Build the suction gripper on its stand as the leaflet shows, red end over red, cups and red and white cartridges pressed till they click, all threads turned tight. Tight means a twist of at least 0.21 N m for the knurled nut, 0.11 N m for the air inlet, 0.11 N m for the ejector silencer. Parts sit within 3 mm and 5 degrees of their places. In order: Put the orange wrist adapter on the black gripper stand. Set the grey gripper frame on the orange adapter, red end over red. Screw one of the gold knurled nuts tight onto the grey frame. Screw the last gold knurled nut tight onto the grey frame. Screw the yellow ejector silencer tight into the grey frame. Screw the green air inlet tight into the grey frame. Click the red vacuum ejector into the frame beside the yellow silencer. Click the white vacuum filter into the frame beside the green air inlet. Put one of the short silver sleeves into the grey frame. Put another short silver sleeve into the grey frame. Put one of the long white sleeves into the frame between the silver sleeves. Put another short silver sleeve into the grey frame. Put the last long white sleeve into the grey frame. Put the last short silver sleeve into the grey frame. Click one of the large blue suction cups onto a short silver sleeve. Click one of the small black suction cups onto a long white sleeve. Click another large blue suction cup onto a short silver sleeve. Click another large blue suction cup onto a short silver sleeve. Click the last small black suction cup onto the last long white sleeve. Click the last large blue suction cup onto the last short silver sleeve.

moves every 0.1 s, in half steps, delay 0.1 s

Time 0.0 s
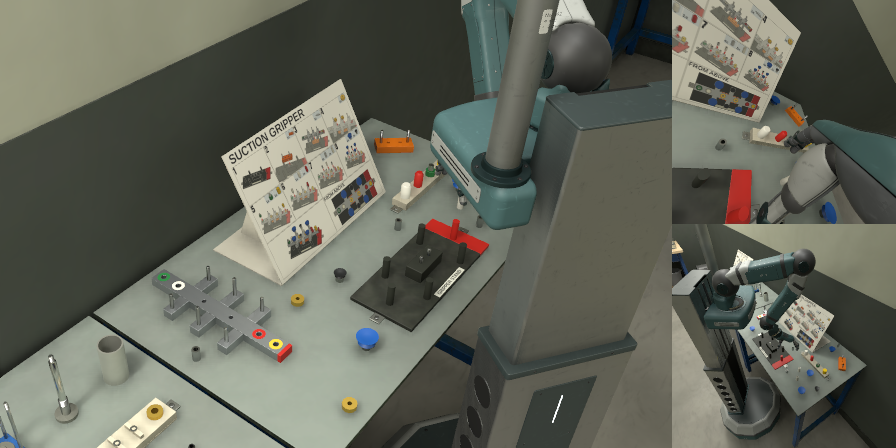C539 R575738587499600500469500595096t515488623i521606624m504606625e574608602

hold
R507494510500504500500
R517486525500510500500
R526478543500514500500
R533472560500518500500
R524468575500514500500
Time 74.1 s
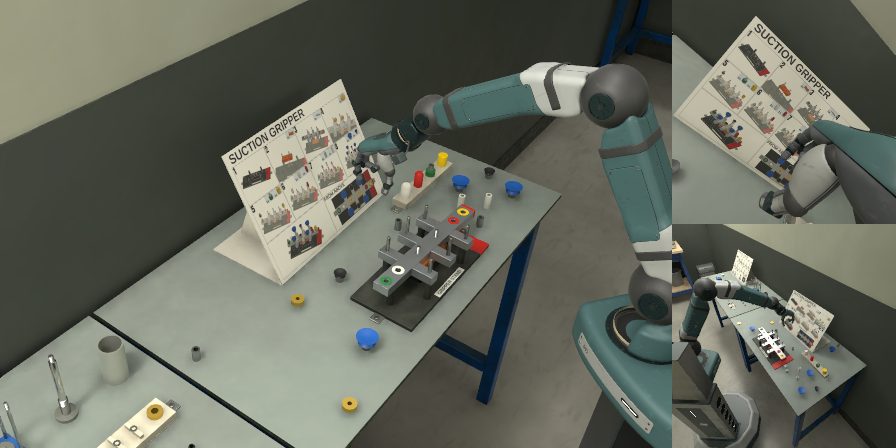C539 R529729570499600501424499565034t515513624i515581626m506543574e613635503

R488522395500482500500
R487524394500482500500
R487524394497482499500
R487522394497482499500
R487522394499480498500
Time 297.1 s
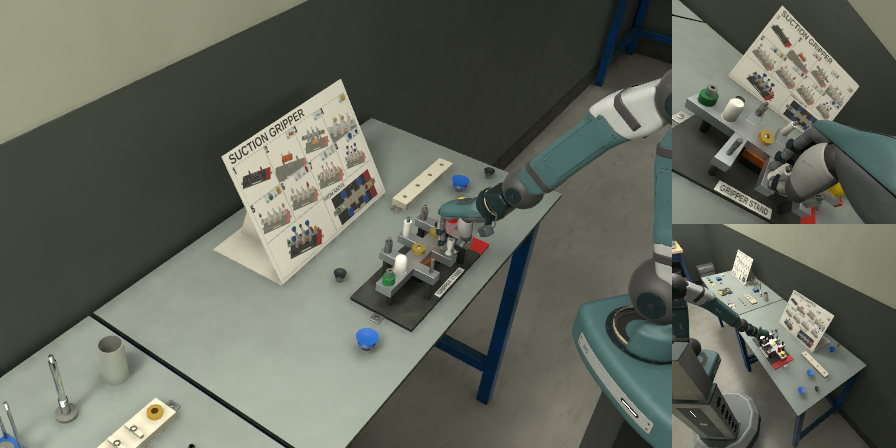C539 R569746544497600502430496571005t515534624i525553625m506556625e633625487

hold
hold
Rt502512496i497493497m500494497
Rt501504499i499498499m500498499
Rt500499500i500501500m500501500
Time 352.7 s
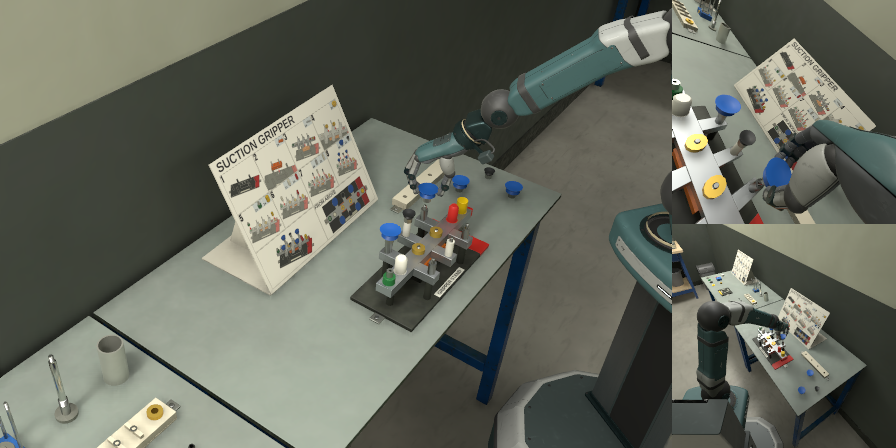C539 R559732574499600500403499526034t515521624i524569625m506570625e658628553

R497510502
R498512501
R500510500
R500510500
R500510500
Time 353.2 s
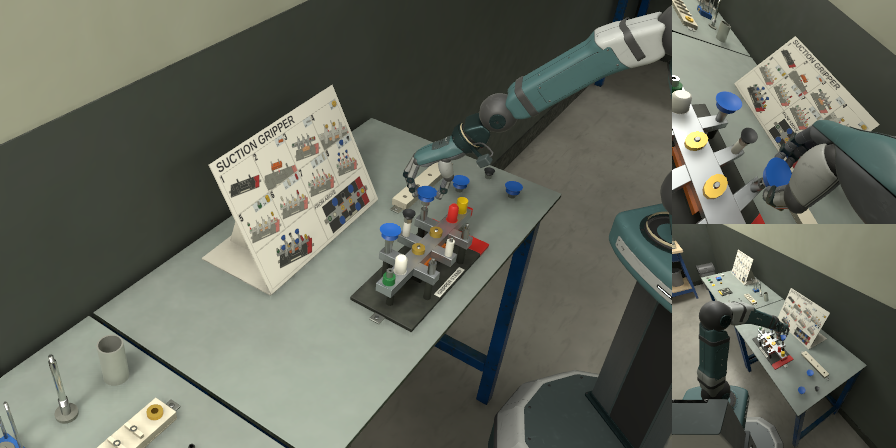C539 R559734574499600500403499526034t515521624i524569625m506570625e656628553

R500510500
R500506500
R500504500
hold
hold
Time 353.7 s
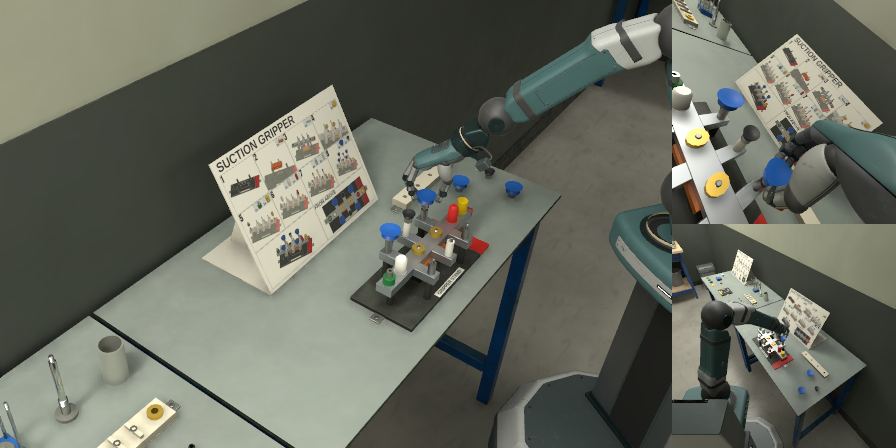C539 R559736574499600500403499526034t515521624i524569625m506570625e655629553

hold
R500502500t501511498i499495499m500495499
R500506500t500499500i500499500m500499500
Rt500498500i500502500m500502500
Rt500496500i500504500m500504500
R502492499t500494500i500510500m500509500
R500484500t500494500i500509500m500508500
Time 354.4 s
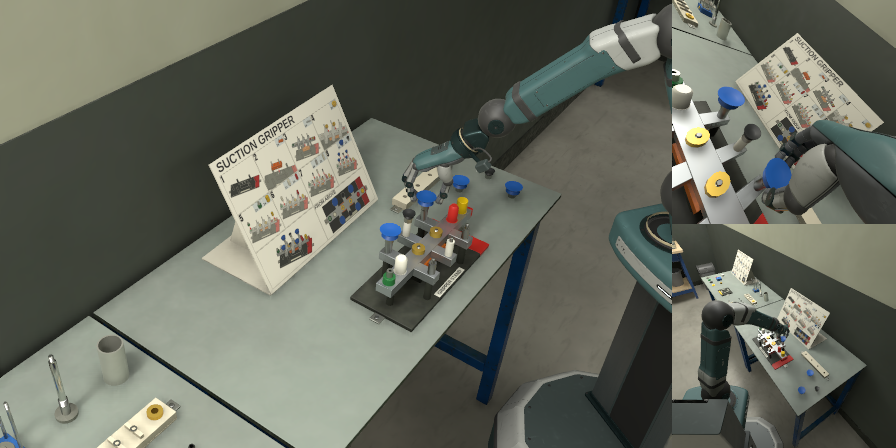C539 R559737574499600500403499526039t515518624i524571626m506572625e654629553

R500478500t500498500i500506500
R503480501i500501500
R515484497499500491500
R527488494497500481500
R531494492496498479500
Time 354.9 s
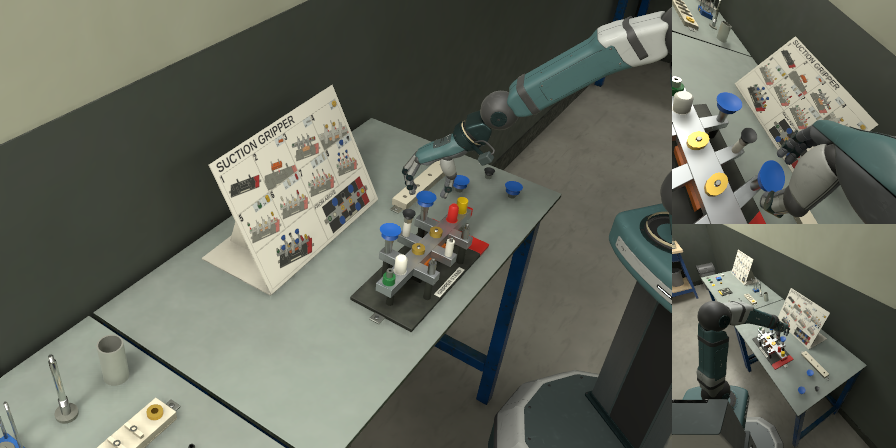C539 R561733574501600499403502526051t515514624i524579626m506580625e658628553

R528502491497498481500
R516510494497500488500
R504518499
R500522500
R503526501m501500500
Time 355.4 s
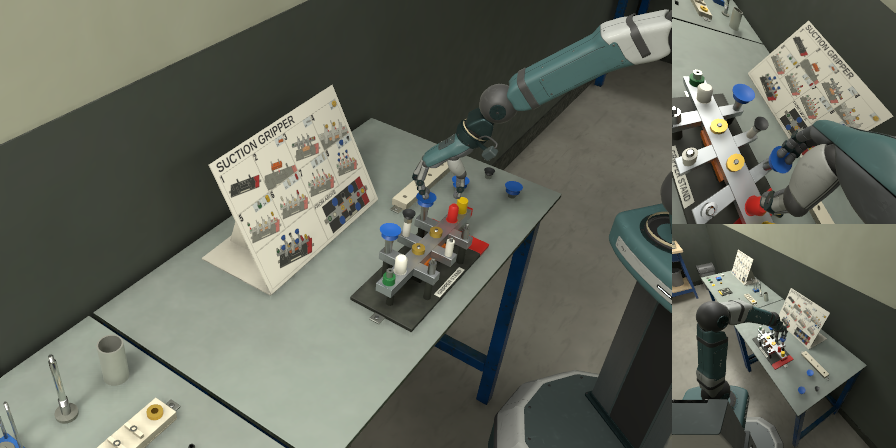C539 R566733572514599496404515525050t515514624i524578625m506579625e658628552

R503526501i500502500
R504520499i500504501m501502501
R504500499
R504480499i500505501
R501480502i501504500
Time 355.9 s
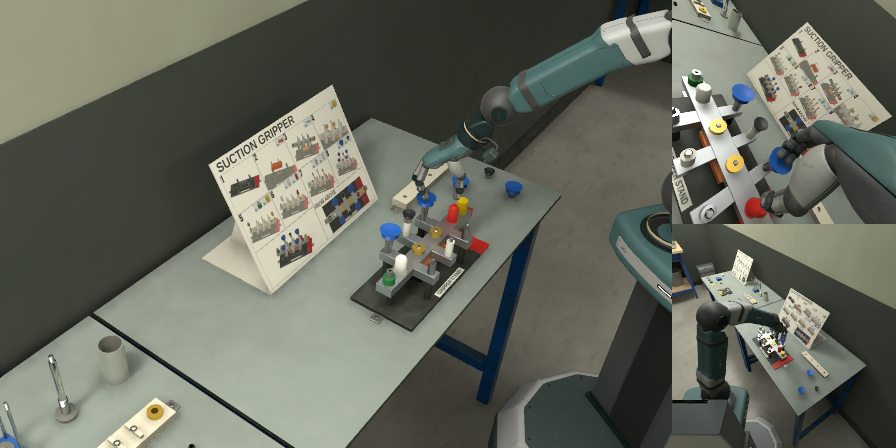C539 R566733572513599496404514525049t515514624i523578625m506579625e659628552

R501488502i501500500
Ri500499500
Ri500498500
R501498502t501494500i500505500m500506500
R505490511500502500500t501490500i500509500m500510500
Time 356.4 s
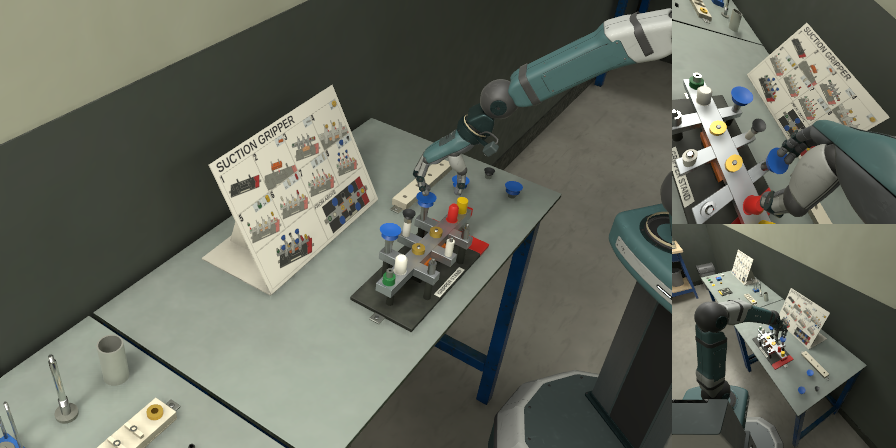C539 R567731572515599496404515525051t515514624i524580626m507580625e660627552

R509484525501506502500
R519496547502512503500
R528516568501518504500t500498500
R532530584502520506500
R536536594503522505500
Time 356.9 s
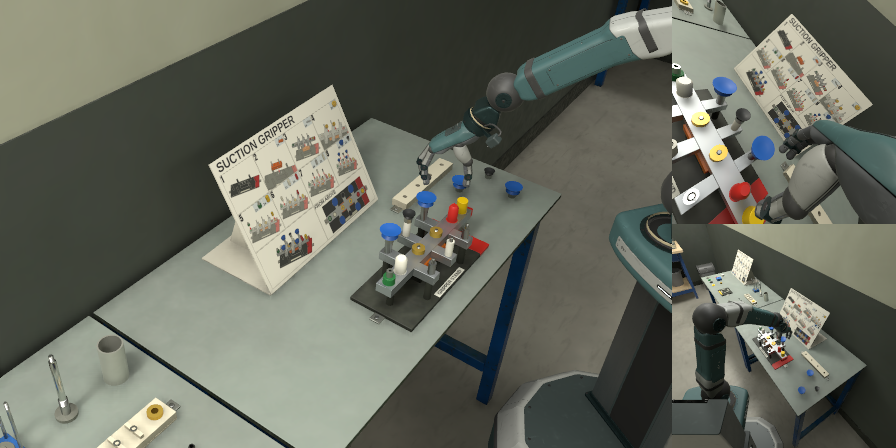C539 R570729580513599496406513532069t515505624i524589626m507589625e662627553

R540538596503524505500
R541540598504524507500
R539540599504524507500
R539538599504524507500
R540536596506522506500
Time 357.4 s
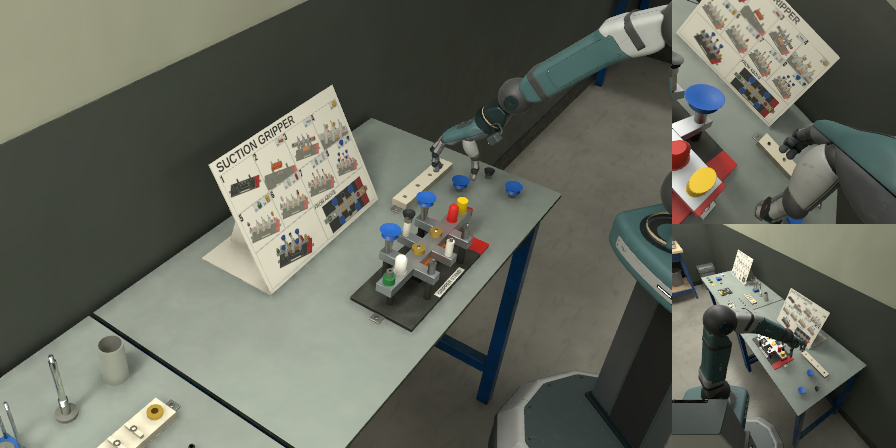C539 R580740606505600496416507554070t515504624i524589626m507590625e660628561

R539536591506520506500
R534534576505516504500
R526532560504512502500
R518528541504508502500
R511522524
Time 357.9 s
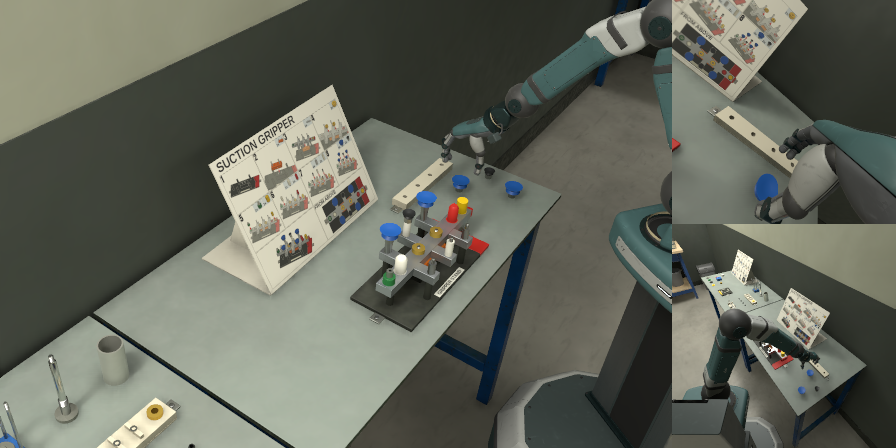C539 R588750627501600499426501567070t515504624i524589626m507590625e656632571

R507512510501502502500
hold
R503500501500500500500
hold
R500502500t500505500i500496500m500495500
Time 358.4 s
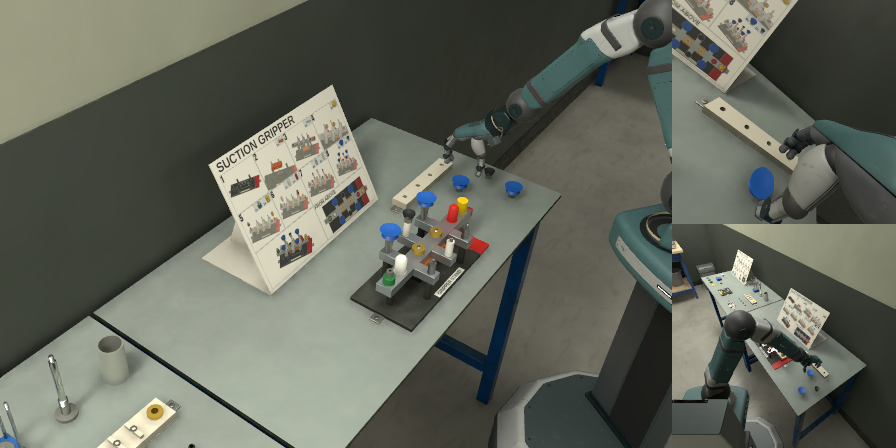C539 R590753630500600500428500569070t515504624i524589626m507590625e655634573

R500514500
R500526500t500505500i500496500m500495500
R500534500t500505500i500496500m500495500
R500536500t500504500i500496500m500495500
R500532500t500504500i500496500m500495500
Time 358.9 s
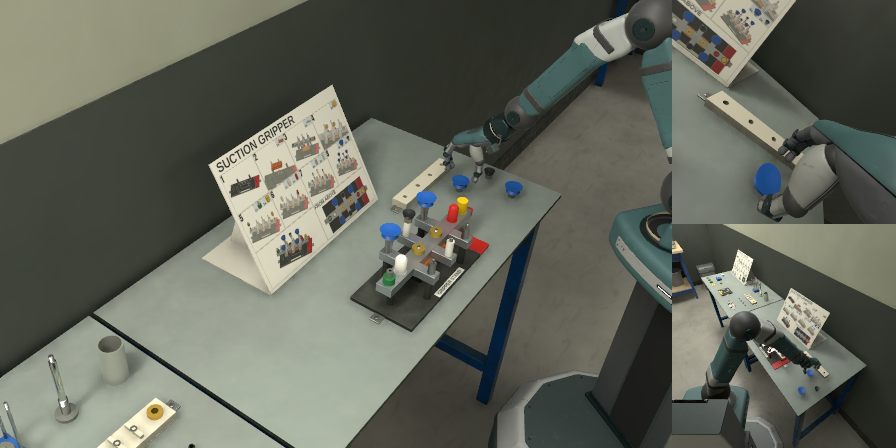C539 R590759630500600500428500569058t516510624i524584626m507583625e652636576

R500526500t500504500i500495500m500495500
R500518500t500504500i500495500m500495500
R500510500t500504500i500495500m500495500
Rt500504500i500495500m500495500
R500502500t499504500i500494500m500495500
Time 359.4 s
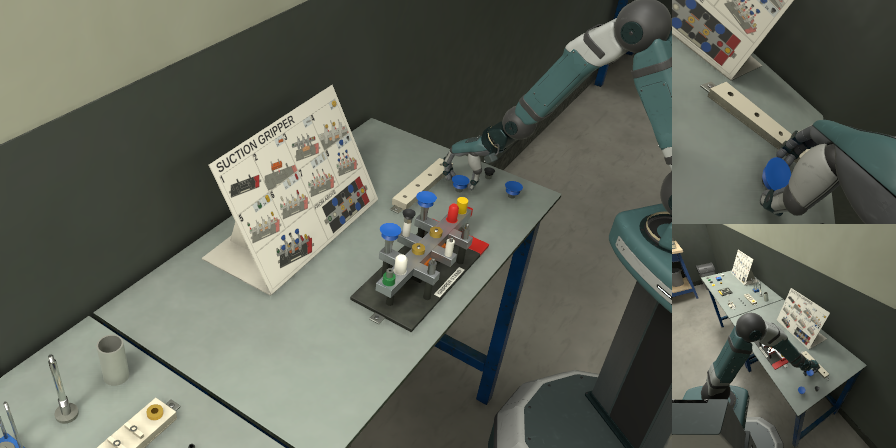C539 R590764630500600500428500569045t516516624i524577626m507575625e649639579

Rt499504500i500494500m500495500
Rt500504500i500494500m500495500
Rt500504500i500494500m500497500
Rt500501500i500499500m500499500
Rt501509499i499496499m500496499
Rt501517497i499493498m499492497
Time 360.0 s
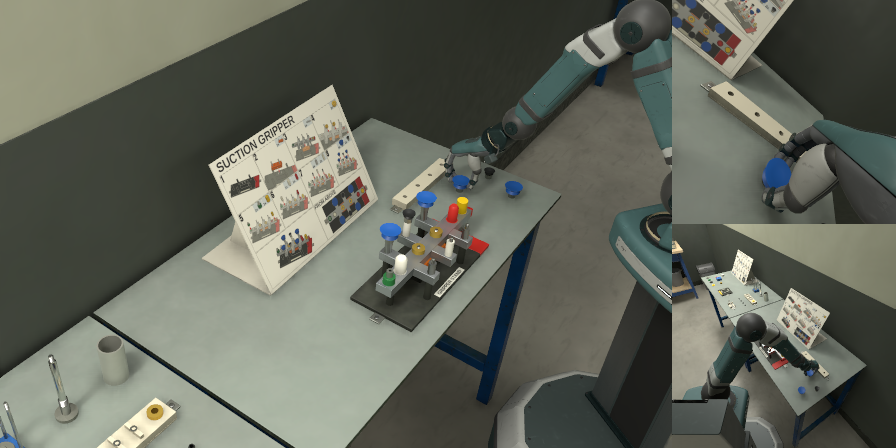C539 R589764630500600500428500569036t515518625i524570626m507570626e649639579

Rt502523495i499490497m499489496
Rt502521495i499490497
R500496500t502522494i498488497m500489496
R499480496
R499464488500498500500
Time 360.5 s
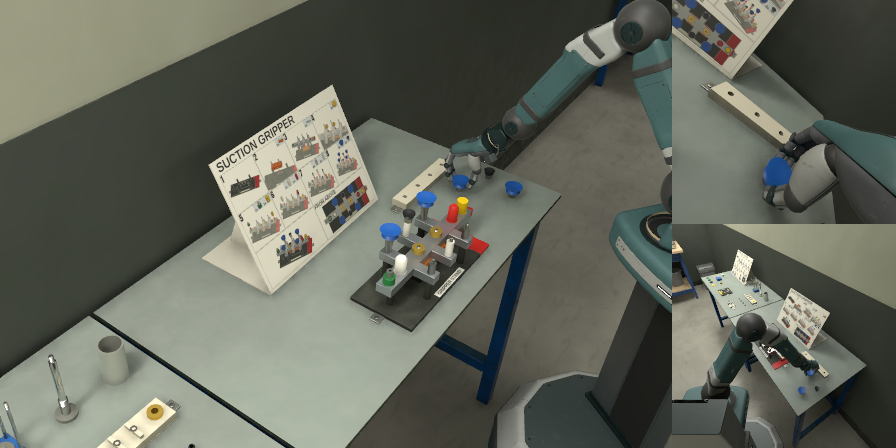C539 R589764630500600500428500569033t515521624i524569625m506569625e649639579

R497452471500494500500t501521495
R495444453500492500500
R493438440500488500500
R490436427500486500500
R488438421500484500500
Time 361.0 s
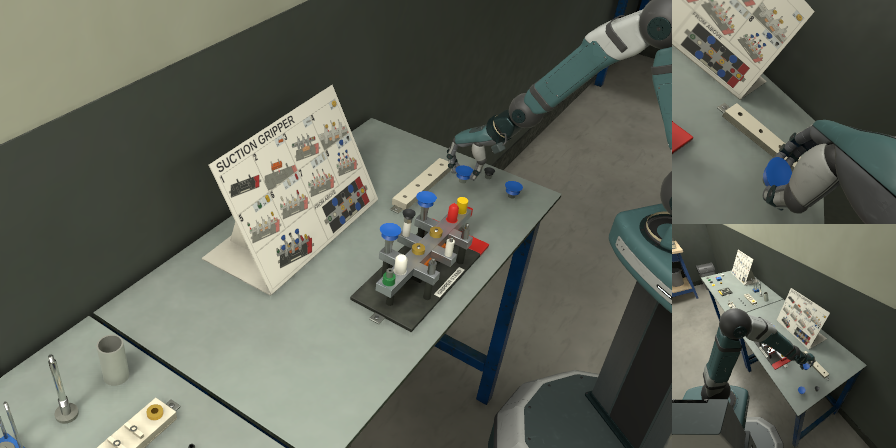C539 R589751621500600500423499564033t515521624i524569625m506569625e657631568

R486444418498484501500
R486448413497482499500
R485452409499480498500
R484458405500478500500
R483464403498478501500
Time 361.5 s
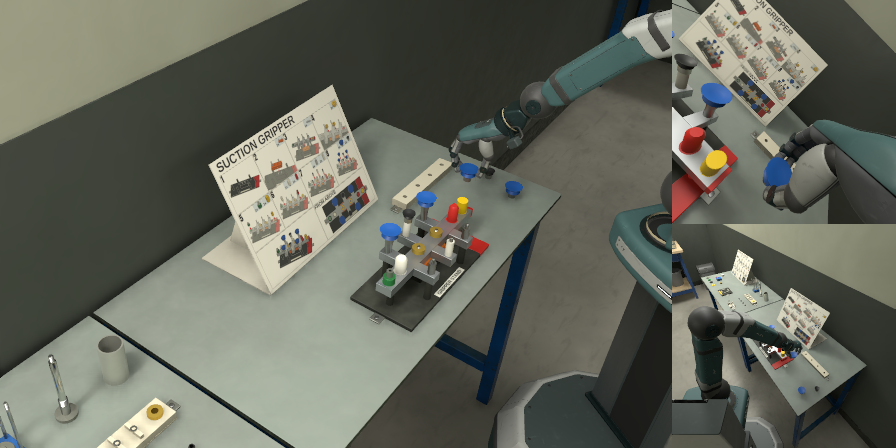C539 R586735599499600500414499551033t515521624i524569625m506569625e670625554

R484470400497476499500
R483476399497476499500
R483486399498476501500
R485498402498476501500
R489508416498478501500
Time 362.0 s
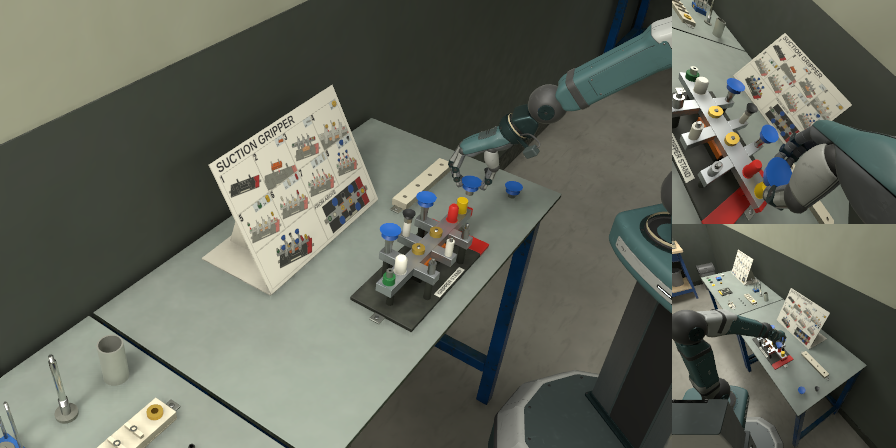C539 R582728574499600500405499530033t515521624i524569625m506569625e679624547

R492514433498484501500
R493518457497490499500
R496520476
R498512489
hold
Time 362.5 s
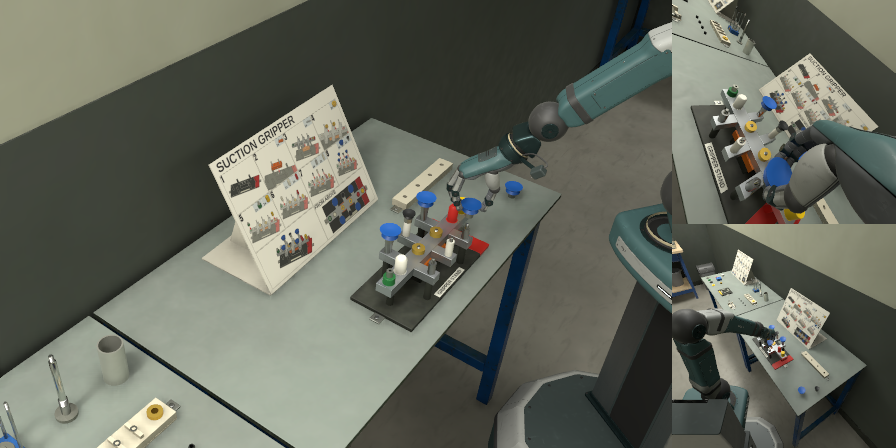C539 R580732560499600499402499518033t515521624i524569625m506569625e677624547

hold
hold
R498506497500498500500
R499512496
R501514497
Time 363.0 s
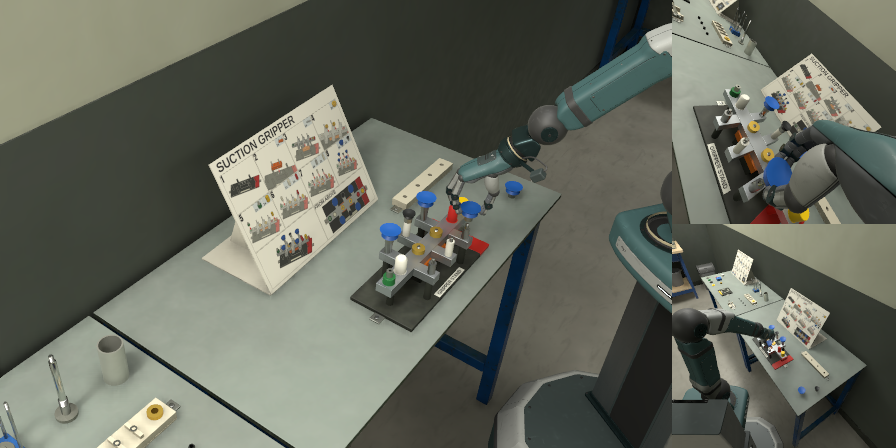C539 R580733559499600499402499518033t515521624i524569625m506569625e676624547

R500512500
R500510500
R500508500
R500508500
R500506500
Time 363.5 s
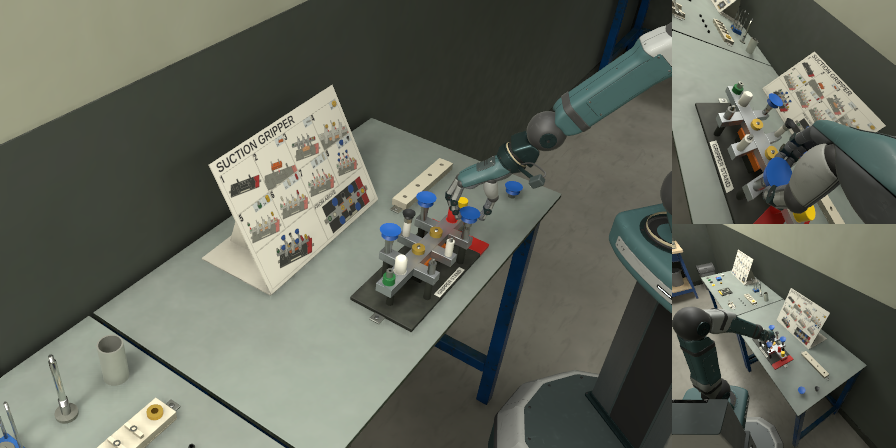C539 R580736559499600499402499517033t515521624i524569625m506569625e674624547

R500504500
hold
hold
R500504500t501517496i499491498m500492498
R500508500t500506499i500497499m500497499
Rt500499500i500501500m500501500
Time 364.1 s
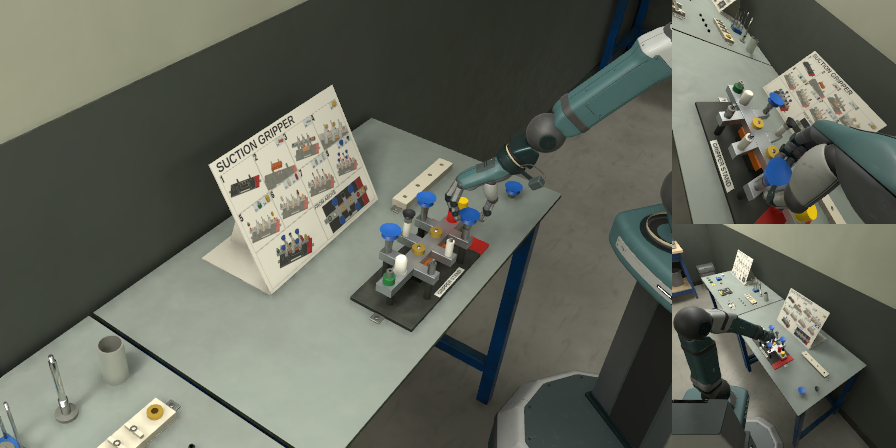C539 R580737559499600499402499517033t515521624i524569625m506569625e673624548

Rt500497500i500503500m500503500
R500490500t500495500i500505500m500505500
R500482500t501492500i500510500m500510500
R500478500t501494500m500508500
R502478499t501498500i500505500m500505500
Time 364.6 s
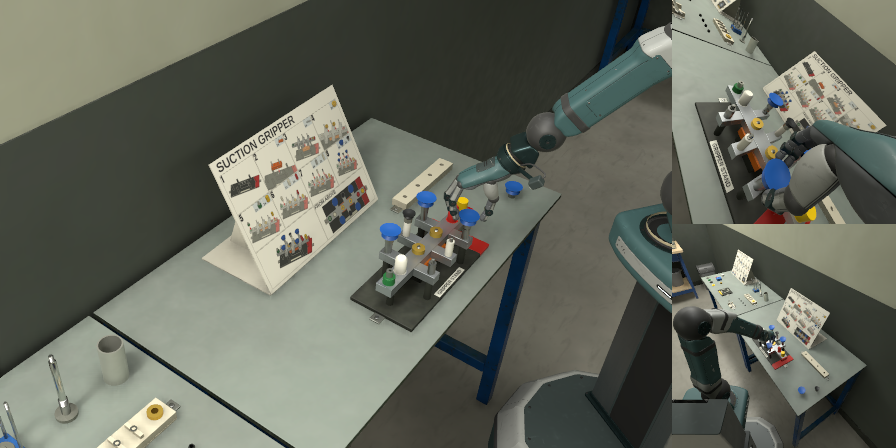C539 R580736559499600499402499517044t514515624i524575625m506575625e674624547

R513482498499498491500t500501500m500501500
R528488496498498479500
R533494495497498478500
R528500496497498481500
R515510497498498487500
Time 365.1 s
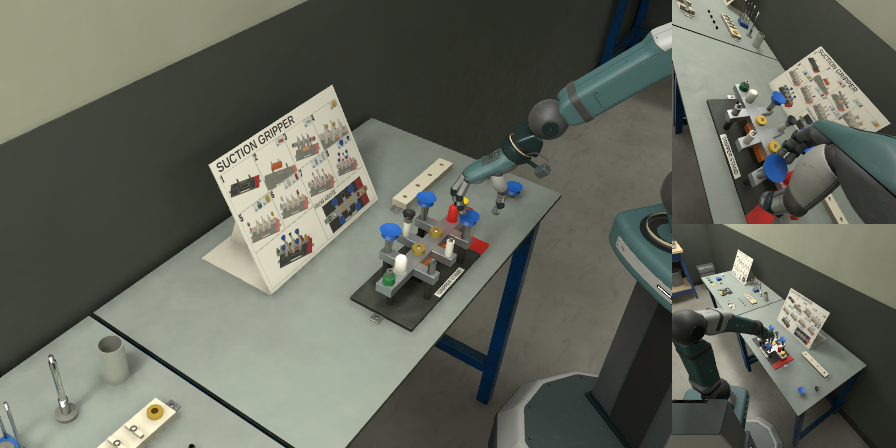C539 R585732558510599498402510516051t515514624i524580625m506580625e679624547

R504518499
R500522500500500500500
R503528501
R503528501
R504520499i500503501
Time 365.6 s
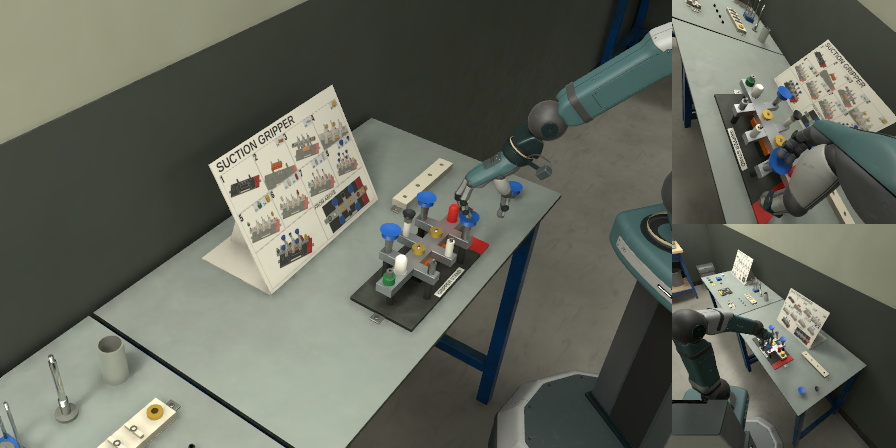C539 R587734557513599498402513516048t515514624i524577625m506577624e677624547

R506500501i500505501m501504501
R506482501m501505502
R503480501i500504501
Ri500500501m499500500
Ri500498500m500499499
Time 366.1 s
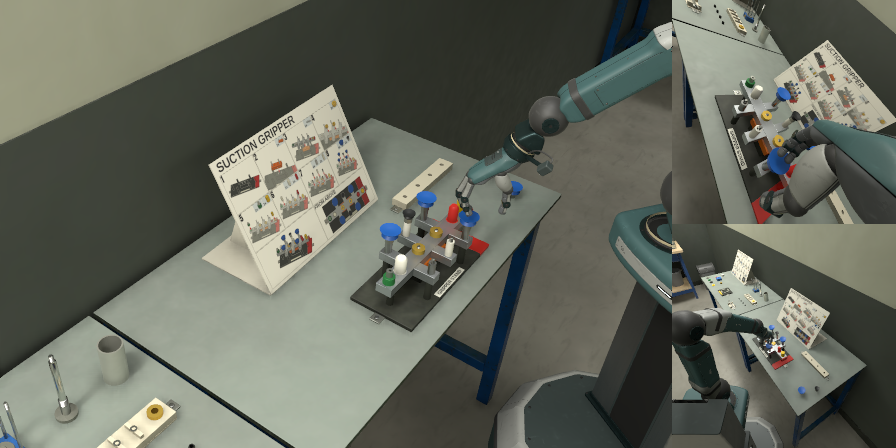C539 R588731557514599498402515516052t515514624i524581625m507581626e680624546

R498500501m500498499
R499496503t500499500i500501499m500501500
R502488511500504500500
R504482524500508500500i500502500
R508492548501514502500t500499500
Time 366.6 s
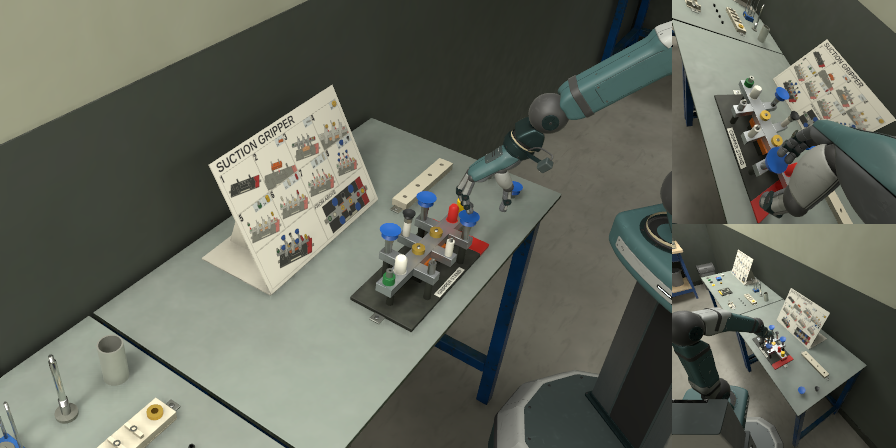C539 R588730558515599497403515517052t515513624i524581625m506581625e681624546

R512508572501520504500
R516522585501524504500
R520528595502528503500
R523528600502528503500
R526528600503528505500
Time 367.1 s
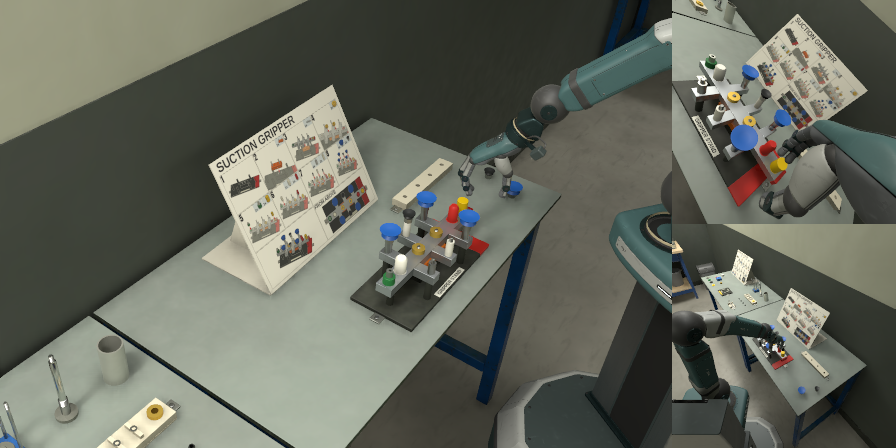C539 R591732576511599495407512536054t515513624i524581625m506581625e679624548

R529530601503526505500
R531530600505526504500
R533530600505526504500
R535530599505526504500
R535530599505524504500
